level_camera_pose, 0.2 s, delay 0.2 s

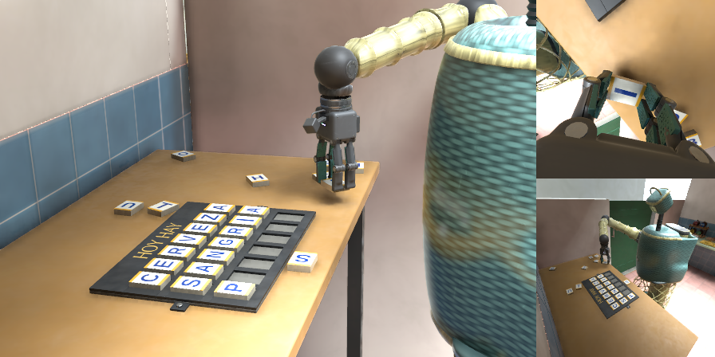R 129 464 1411, 0 100 0, -43 0 91, 54. Base. Camera 508, -1 31 95, 100 3 0
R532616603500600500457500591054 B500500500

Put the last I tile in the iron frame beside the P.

R524611586500600500445500583048
